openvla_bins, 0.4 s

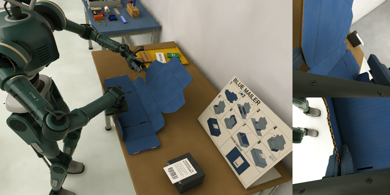R -156 99 1205, -12 53 84, 95 -20 26, 3. L -8 -143 1325, 59 67 -44, -51 -11 -85, 110. Base. Camera 1763, 4 -75 -66

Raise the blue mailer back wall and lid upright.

115 123 136 124 154 151 0 110 144 108 163 204 110 255 128 128 128
